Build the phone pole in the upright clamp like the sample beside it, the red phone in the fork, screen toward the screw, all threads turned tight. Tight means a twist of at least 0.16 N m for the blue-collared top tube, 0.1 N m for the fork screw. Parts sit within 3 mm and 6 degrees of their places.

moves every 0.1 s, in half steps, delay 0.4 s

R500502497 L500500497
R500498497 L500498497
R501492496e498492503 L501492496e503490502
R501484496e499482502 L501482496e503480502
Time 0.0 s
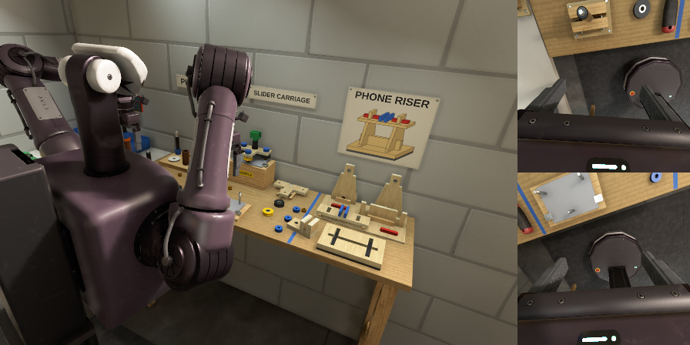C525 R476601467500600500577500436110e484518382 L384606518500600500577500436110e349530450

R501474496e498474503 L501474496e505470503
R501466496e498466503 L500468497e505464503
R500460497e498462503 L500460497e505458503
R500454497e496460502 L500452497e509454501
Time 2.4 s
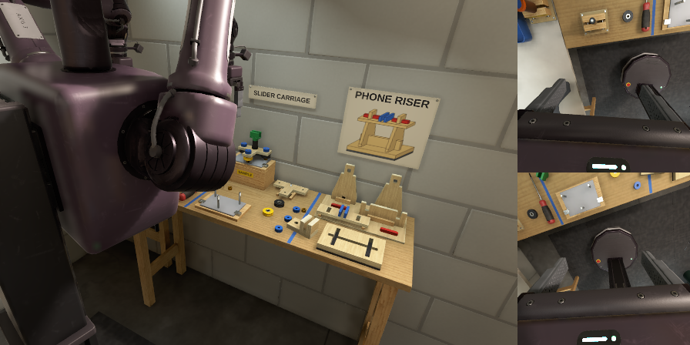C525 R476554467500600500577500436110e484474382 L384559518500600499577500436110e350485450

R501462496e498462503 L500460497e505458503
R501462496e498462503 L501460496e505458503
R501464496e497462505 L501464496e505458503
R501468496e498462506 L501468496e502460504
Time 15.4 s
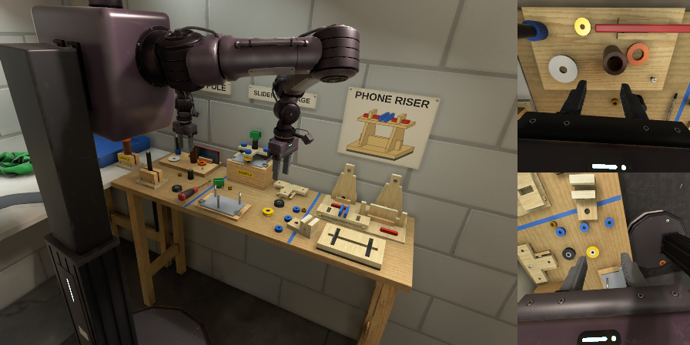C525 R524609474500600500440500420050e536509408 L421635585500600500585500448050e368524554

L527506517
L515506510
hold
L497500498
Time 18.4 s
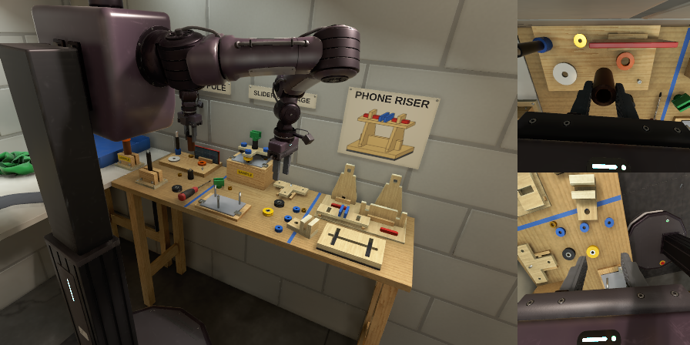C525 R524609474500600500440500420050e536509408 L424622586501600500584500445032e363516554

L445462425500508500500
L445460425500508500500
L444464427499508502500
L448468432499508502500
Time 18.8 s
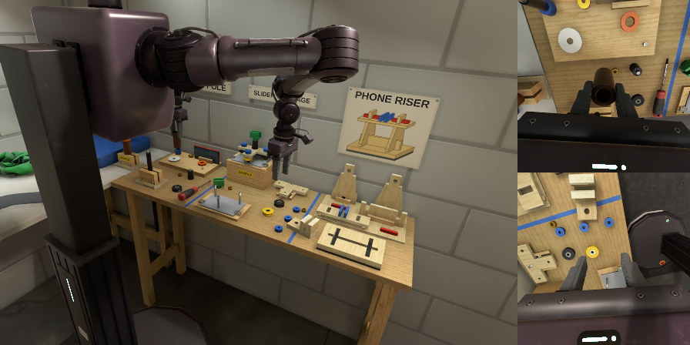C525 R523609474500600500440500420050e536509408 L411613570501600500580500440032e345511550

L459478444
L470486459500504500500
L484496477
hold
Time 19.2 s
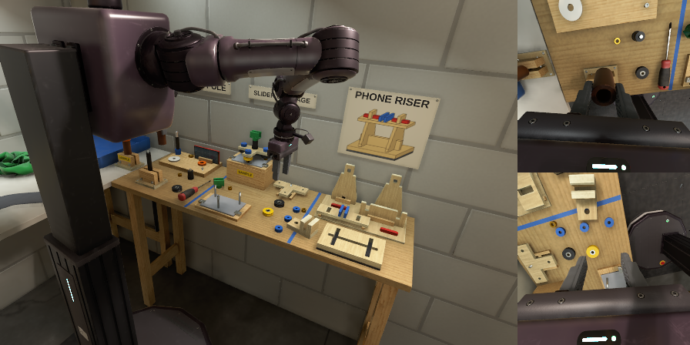C525 R523609474500600500440500420050e536509408 L399604554500600500576500436032e328511542

L498502499
hold
L498502496
L488514486498500499500
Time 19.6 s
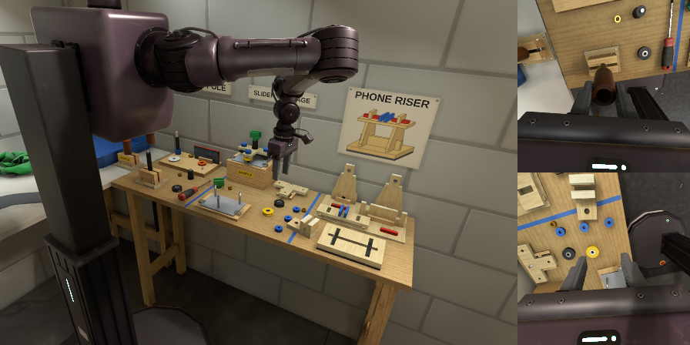C525 R523609474500600500440500420050e536509408 L393601547501600501575500434032e323512539

L479524478497500500500e489502492
L483526483
L493522493
L498518499
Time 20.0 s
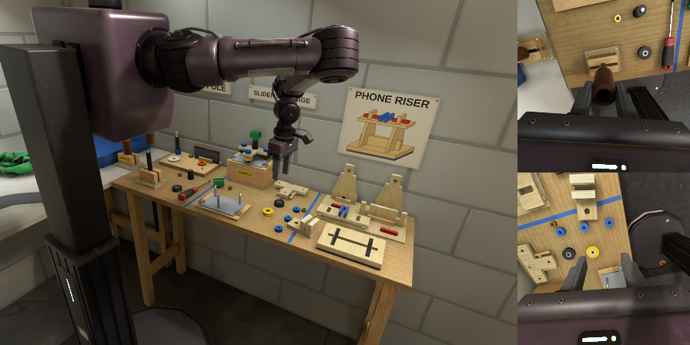C525 R524609474500600500440500420050e536509408 L393602547500600500575500434032e322513538

L501518498
L500522497
L497526498
L498534499
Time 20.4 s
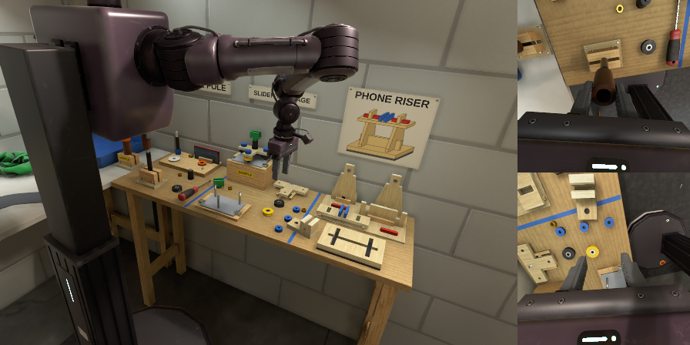C525 R523609474500600500440500420050e536509408 L390606544500600499575499434032e321513537

L498542499
L498550499
L498556499
L497560498
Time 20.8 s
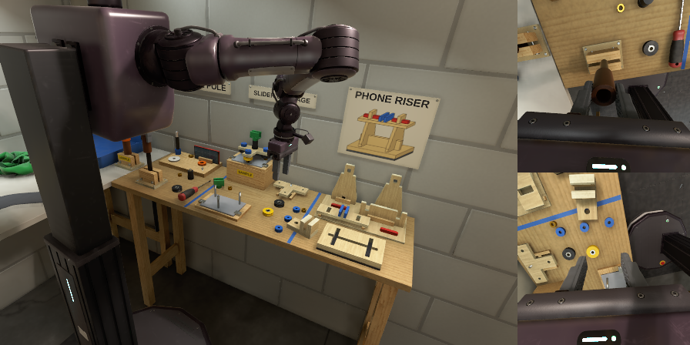C525 R524609474500600500440500420050e536509408 L390611544500600499575499434032e323514538

L497556498502500501500
L496542499
L496530499e509516504
L496516499e502510501
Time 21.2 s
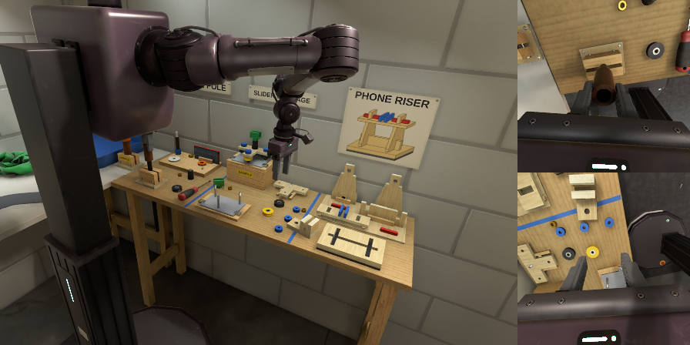C525 R524609474500600500440500420050e536509408 L391621544500600499575499434032e326517540

Le503504500
hold
hold
L496500499500500500514
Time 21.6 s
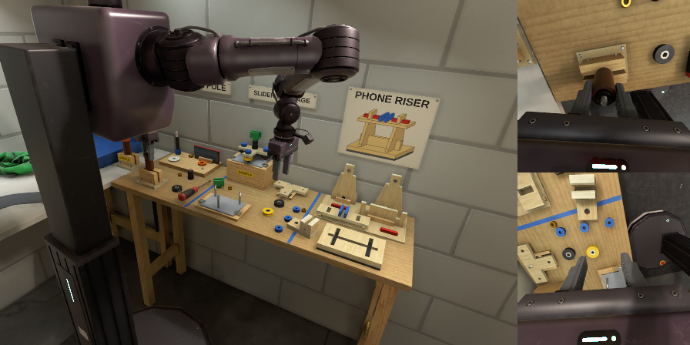C525 R524609474500600500440500420050e536509408 L391631544500600499575500434032e329520542

hold
hold
hold
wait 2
L501496498
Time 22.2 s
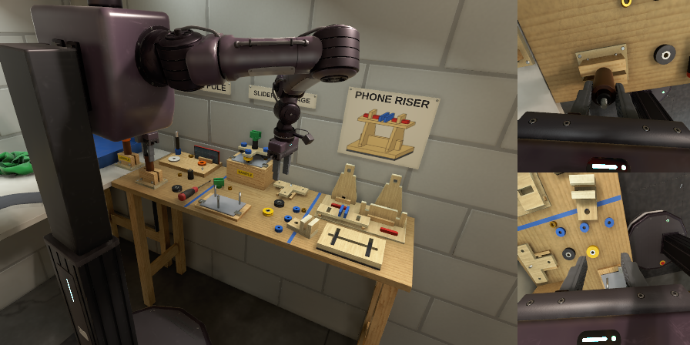C525 R524609474500600500440500420050e536509408 L391631544500600499575500434032e329521542

L501476498
L501454498
L500440500
L507440505
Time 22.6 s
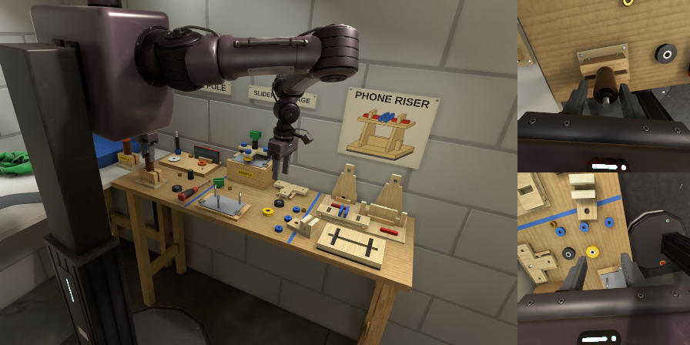C525 R523609474500600500440500420050e536509408 L390631544500600499575500434046e328521542

L532470527500498500500
L559508551500496500505
L575530564e591498552
L578538567500496500510
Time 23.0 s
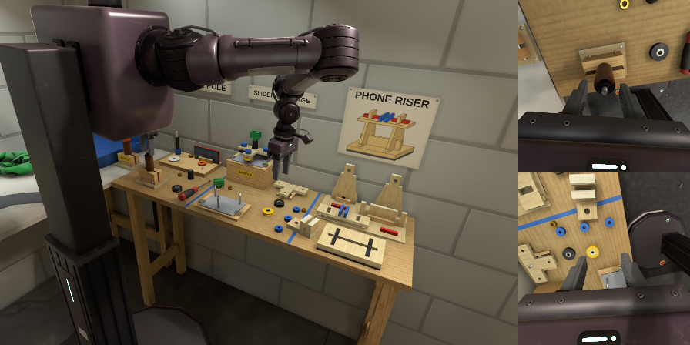C525 R524609474500600500440500420050e536509408 L391622544500600500575500434046e325519540

L577538568500496500500
L573538563500496500512
L573536563501496498500
L575538564501496498500e603520514
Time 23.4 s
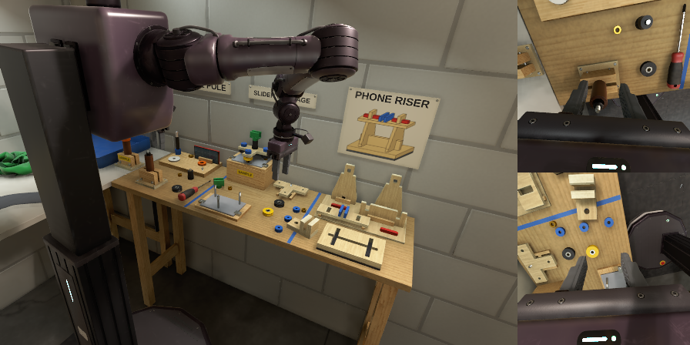C525 R523609474500600500440500420050e536509409 L402621554500600499576499435046e337518547

L576540566501496498500
L575540564503496500500
L558554553502496501500
L543564540
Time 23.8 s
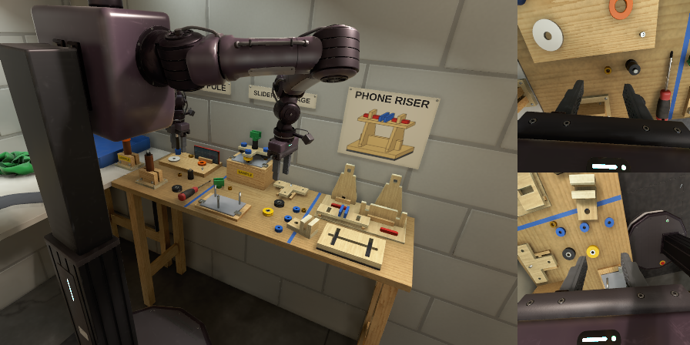C525 R524609474500600500440500420050e536509408 L419629569500600499578499438058e357522553

L521564522
L503554507
L493534500
hold
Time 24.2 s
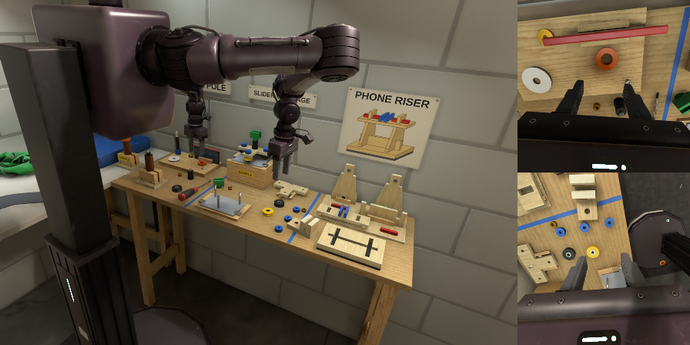C525 R524609474500600500440500420050e536509408 L437641583499600499580500440058e385533550

hold
hold
L499510504501498498500
L501518508501498498460
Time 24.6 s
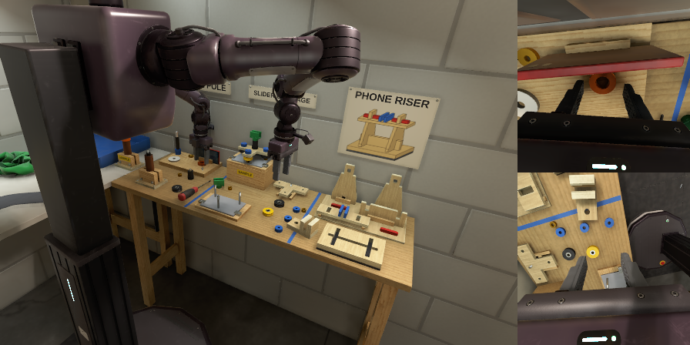C525 R524609474500600500440500420050e536509408 L439650585500600499580500440058e390538547

L499516504501500498460
L499508502502500501460
L497504500500500500460
L497502498500500500490
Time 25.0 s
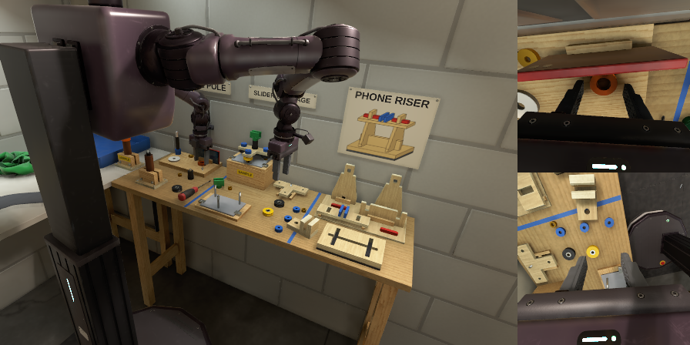C525 R524609474500600500440500420050e536509408 L439652586500600500581499441058e391540546

L497502498500500500490
L497502498500500500490
hold
hold
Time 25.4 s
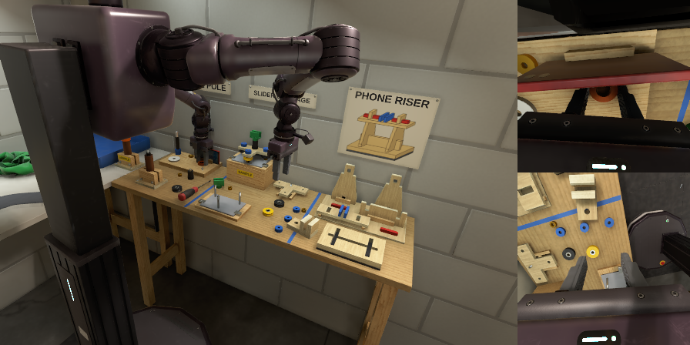C525 R524609474500600500440500420050e536509408 L439653587500600500580500441041e393541546

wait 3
L497476498
L497448498e478456521
L492422494e462440527
L480414483e447438527
L456428465500502500500e422444521
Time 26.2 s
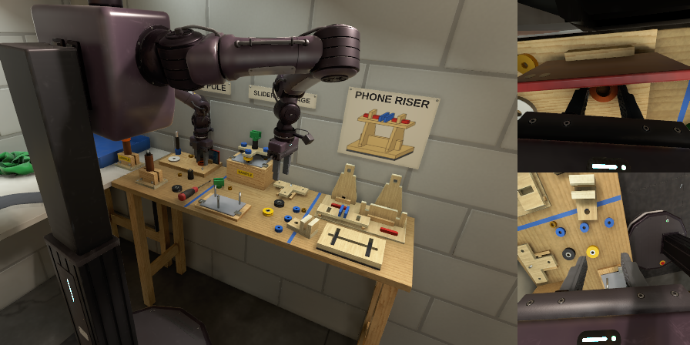C525 R524609474500600500440500420050e536509408 L439653586500600500581500441041e391540547

L434450444500504500500e405458514
L427460434498504499500e405466507
L425464433498504499500e411468498
L427466434499504502500
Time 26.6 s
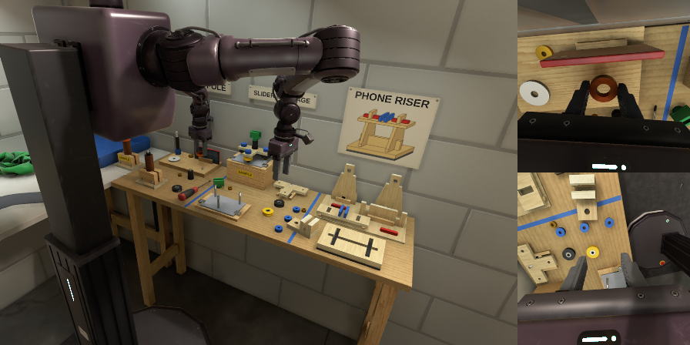C525 R524609474500600500440500420050e536509408 L438638585500600500581500441041e382529552

L427464434499504502500
L427464434497504500500
L427462434498504499500
L428464435500504500500
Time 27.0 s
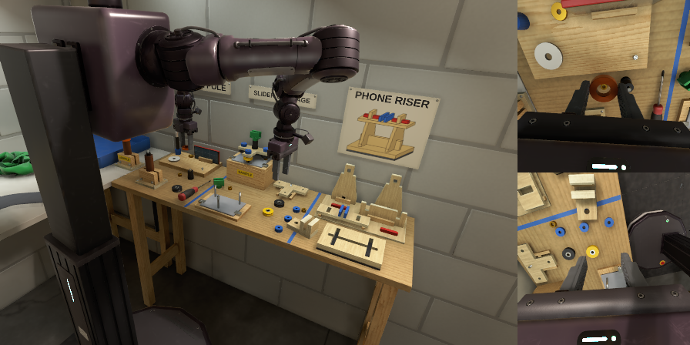C525 R523609474500600500440500420050e536509408 L420626571501600501579500438041e355520553

L430468439500504500500
L445476449499504502500
L462484464
L479494481
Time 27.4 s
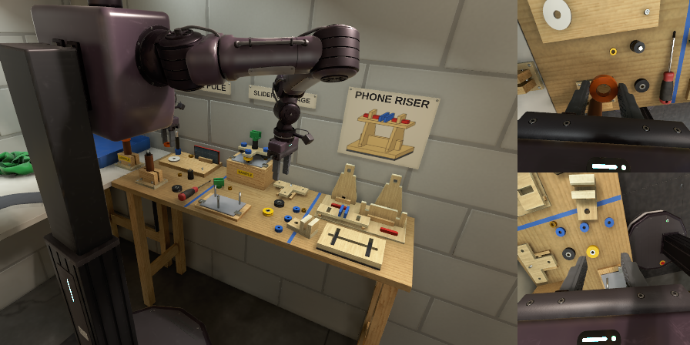C525 R524609474500600500440500420050e536509408 L404618557501600500577500436041e335517546

hold
hold
hold
L490514486501500498500
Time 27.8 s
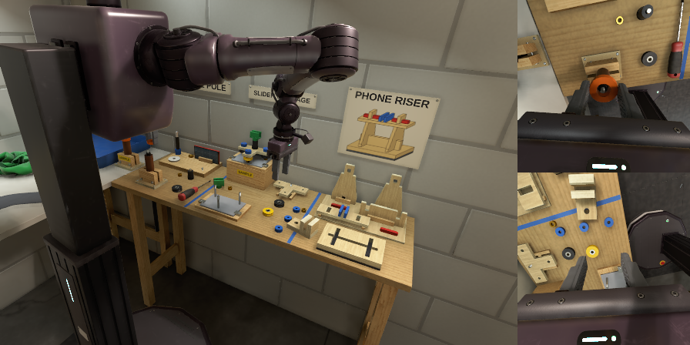C525 R523609474500600500440500420050e536509409 L393613547500600500575500434041e325517540

L482526477
L484526481
L494520491
L500518497
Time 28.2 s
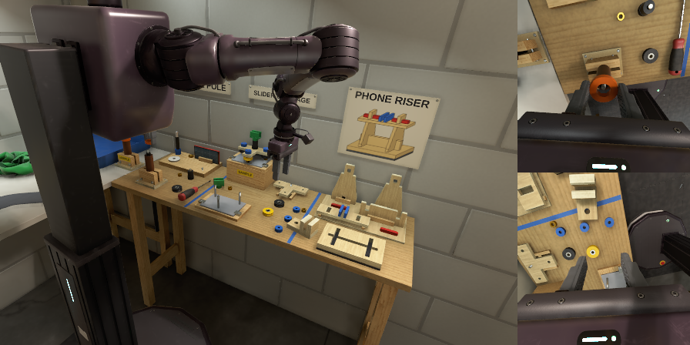C525 R524609474500600500440500420050e536509408 L393613547500600500575500434041e324517539

L500518500e510498507
L498522499e510498507
L500528497e510504507
L498528496e510504507
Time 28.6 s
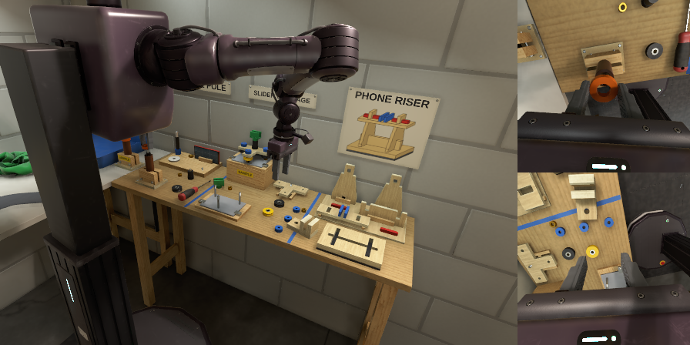C525 R523609474500600500440500420050e536509409 L390618544501600500575499434041e323518539

L498522499
hold
L497506498
hold
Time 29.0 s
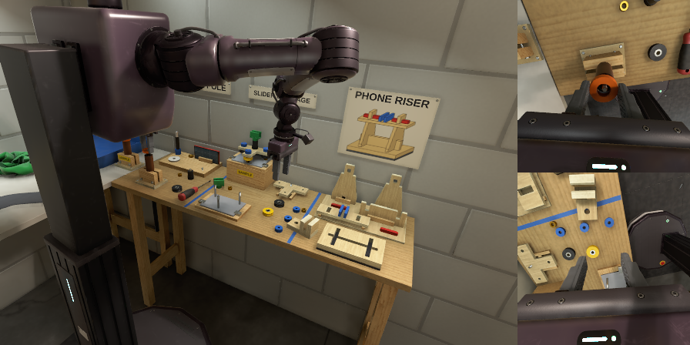C525 R524609474500600500440500420050e536509408 L391622544501600500575500434041e325519540

hold
L497504498502502501514
hold
L497504498500500500500
hold
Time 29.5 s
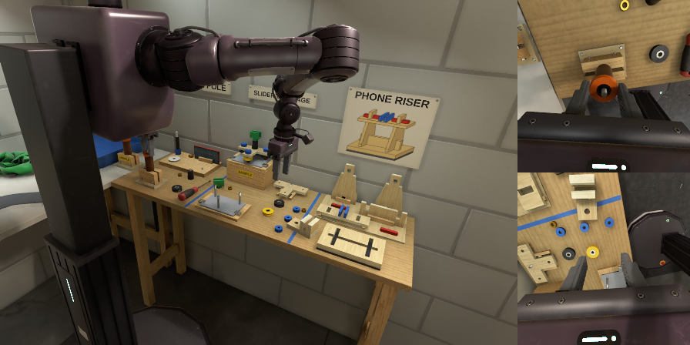C525 R524609474500600500440500420050e536509408 L391625544501600500575499434041e326519540

hold
hold
L501488498
L501464498
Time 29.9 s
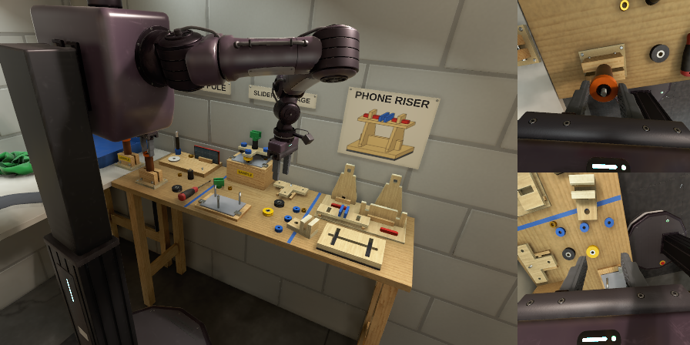C525 R524609474500600500440500420050e536509408 L391625544501600501575500434041e326519541

L502448514501498498500
L506444543504496498500
L509452570505492496497
L515466591506490495500
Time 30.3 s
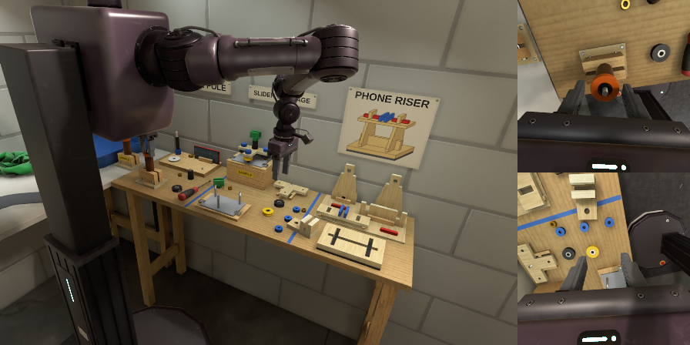C525 R523609474500600500440500420050e536509408 L391623544501600501575500434055e324519540

L516476602507490493500
L518476603509490494493e523484516
L516474602509490494485e528484520
L516474602509490494500e534486521
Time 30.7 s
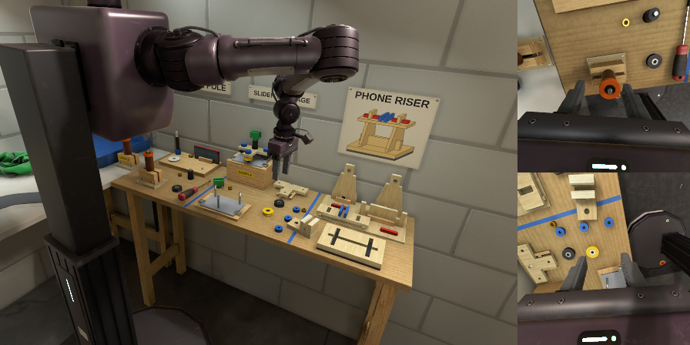C525 R523609474500600500440500420050e536509408 L392613553503600503577500436055e323517539

L515480601511488495500
L516486602511488495500
L516504599508490496500
L516528599508490496500
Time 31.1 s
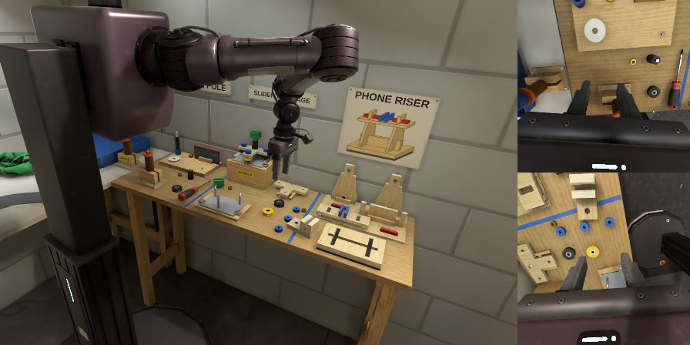C525 R524609474500600500440500420050e536509408 L397606579507599509583499444037e329513543

L514548588510490497500
L511562571510492497500e559520524
L506566548
L501560520
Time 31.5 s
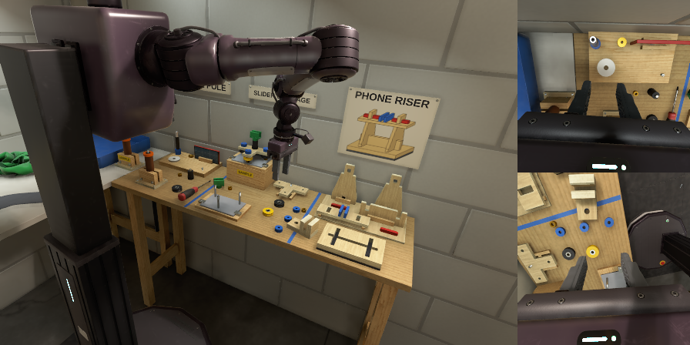C525 R523609474500600500440500420050e536509408 L400604599510598516586499450037e336513547

L498544499
L499520494
hold
hold
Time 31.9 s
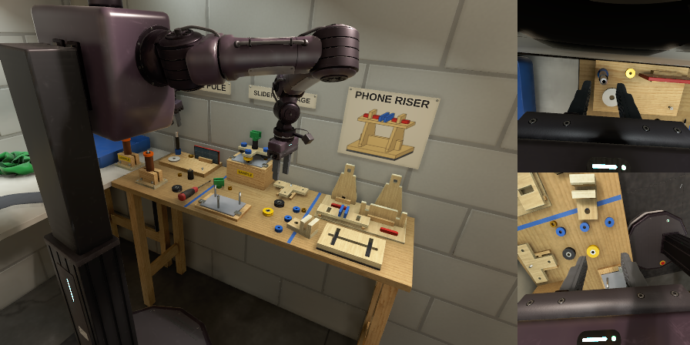C525 R524609474500600500440500420050e536509408 L404616615511597521589500455037e349518551

hold
hold
L497482498
L497468498497500500500
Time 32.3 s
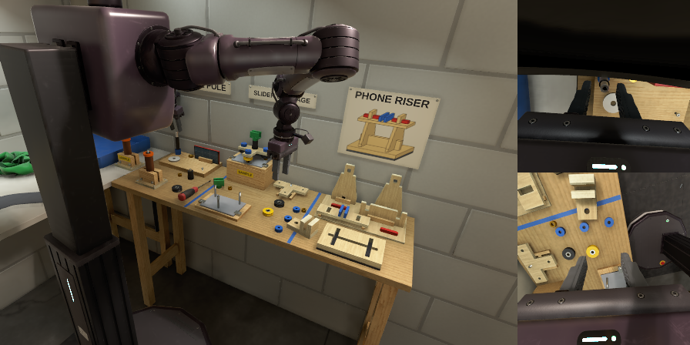C525 R523609474500600500440500420050e536509408 L404622616511597521589500455037e350521552

L500480497485498507500
L502504494474498513500
L503522495471500514500
L502528494478500511500
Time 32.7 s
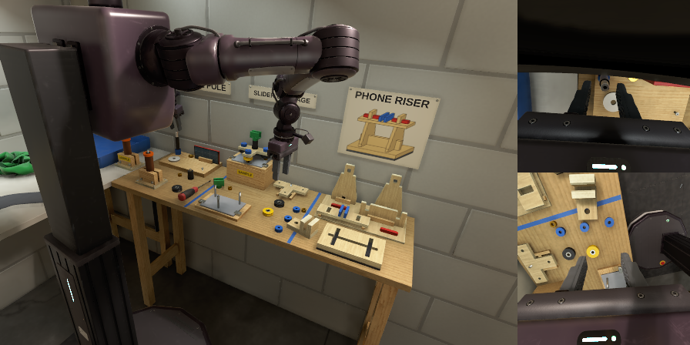C525 R523609474500600500440500420050e536509408 L403618616511597521589500455037e349519551

L503518500488500506500
hold
hold
hold
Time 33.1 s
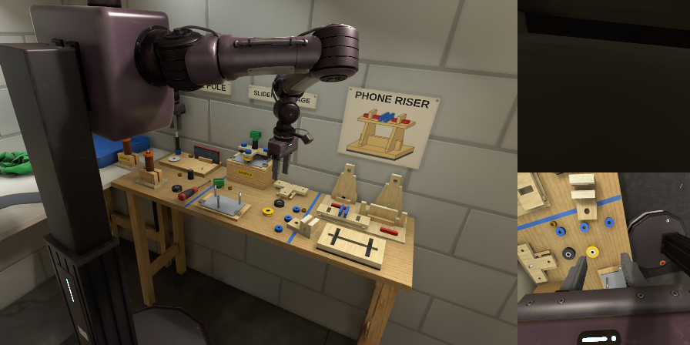C525 R524609473500600500440500420050e536509409 L403620614502600504590500455037e366522554

L504516505492482504500
L505520506488466506500
L502528511485462507500
L501512513497500500500
